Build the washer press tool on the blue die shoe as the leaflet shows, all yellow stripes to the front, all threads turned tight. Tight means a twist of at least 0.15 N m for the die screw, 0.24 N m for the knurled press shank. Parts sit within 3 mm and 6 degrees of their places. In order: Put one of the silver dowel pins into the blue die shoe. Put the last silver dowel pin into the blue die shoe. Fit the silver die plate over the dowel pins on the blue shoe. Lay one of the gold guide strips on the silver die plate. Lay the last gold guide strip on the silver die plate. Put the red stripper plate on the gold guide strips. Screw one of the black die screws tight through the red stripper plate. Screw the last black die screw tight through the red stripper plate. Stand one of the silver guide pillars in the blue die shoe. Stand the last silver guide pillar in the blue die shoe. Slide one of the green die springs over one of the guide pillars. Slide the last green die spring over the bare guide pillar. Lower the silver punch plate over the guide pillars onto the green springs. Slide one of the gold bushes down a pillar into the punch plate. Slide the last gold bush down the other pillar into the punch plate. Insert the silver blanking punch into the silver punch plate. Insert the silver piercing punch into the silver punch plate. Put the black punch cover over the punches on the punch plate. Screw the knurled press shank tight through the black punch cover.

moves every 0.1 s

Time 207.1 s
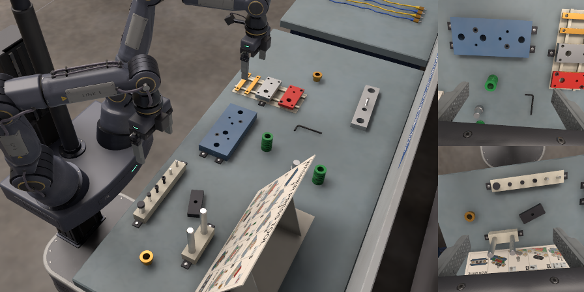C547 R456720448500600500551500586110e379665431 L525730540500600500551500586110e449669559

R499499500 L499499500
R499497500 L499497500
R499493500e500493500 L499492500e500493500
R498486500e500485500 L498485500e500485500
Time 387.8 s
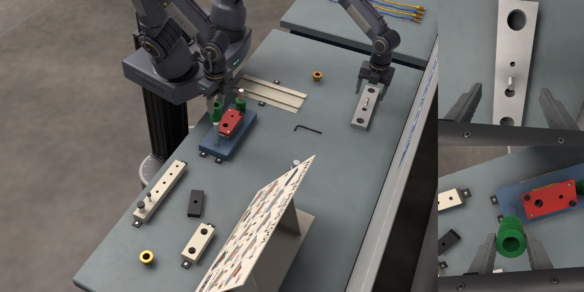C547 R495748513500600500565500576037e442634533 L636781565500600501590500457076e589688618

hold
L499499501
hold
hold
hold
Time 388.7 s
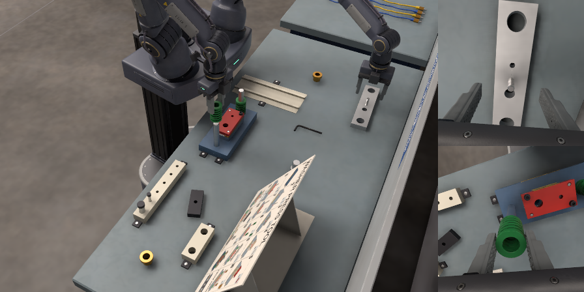C547 R495748513500600500565500576037e443634533 L636781565500600500591500458076e590687618

R500506501 L499517500
R500512502 L499534500
R500511501 L499532500500500501500
R499507500 L499519500
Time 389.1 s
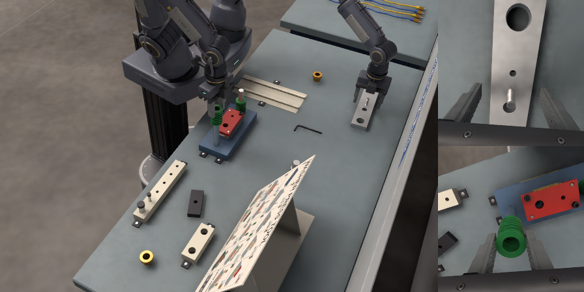C547 R496752513500600500565500576037e446635531 L636792565499600500591501458076e591694616

R498505501 L499510501
R498508501 L498507501500500499460
R499522501 L499503500499500499460
R500537501 L499502500499501500460
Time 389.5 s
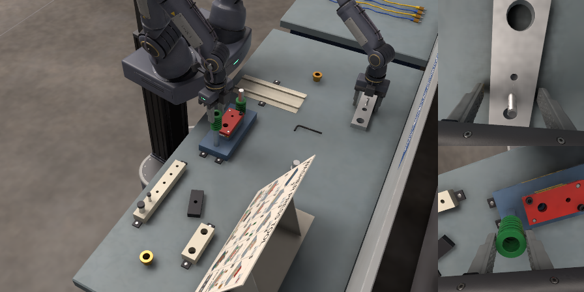C547 R495760513500600500565500576037e451636528 L635795565500600500591500457064e591696616

R500545500 L500500500500500500460
R500543500 L499499500500500500460
R499535501 L499499501500500500490
R499523501 L499499501500500500490
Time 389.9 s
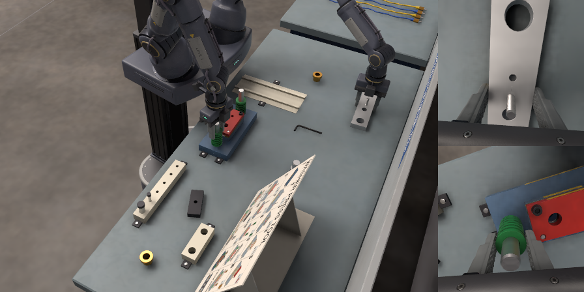C547 R495777513500600500565500576037e469644518 L636795565500600500590500457056e591696616

R499511501 L499499501500500500490
hold
hold
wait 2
R499500501
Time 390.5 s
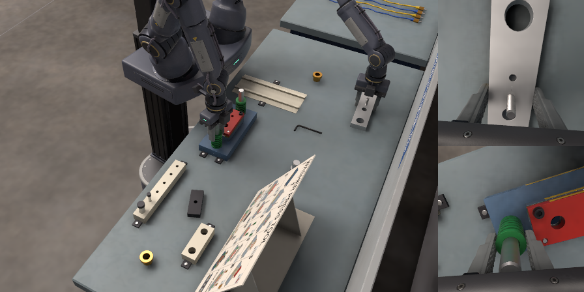C547 R495779513500600500565500576037e473645517 L636795565500600500590500457056e591696616

hold
hold
R499500501500500500511
hold
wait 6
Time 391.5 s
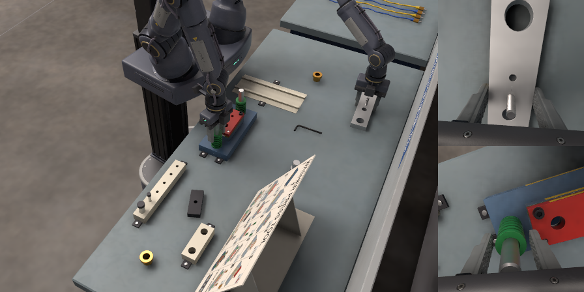C547 R495779513500600500565500576048e473645517 L636795565500600500590500457056e591696616

R499491500 L499495500
R499475500 L497487500e501496504
R498462499 L488480496e499487503
R496455497 L474479492500500500500
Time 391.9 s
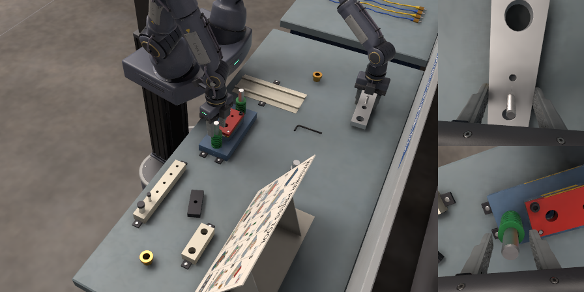C547 R495770513500600500565500576048e462640521 L634792564500600500590500457056e591693618

R493462488500500500506 L461479487500501500500
R488477477 L454480485
R484492466 L452482484
R480503457 L451484484
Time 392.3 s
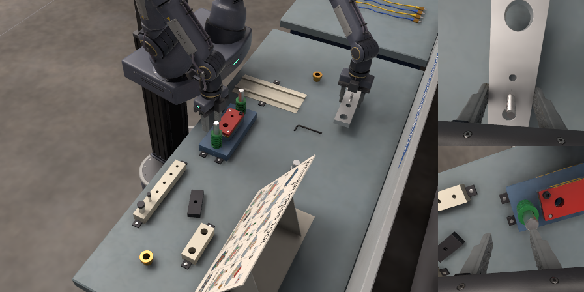C547 R491759503500600500565500576054e450637526 L615784558500600500590500457056e586680616

R478509453 L452484485500501500500
R477511452 L452484485
R477511453 L452484485500501501500
R477512453 L451483485500501501500
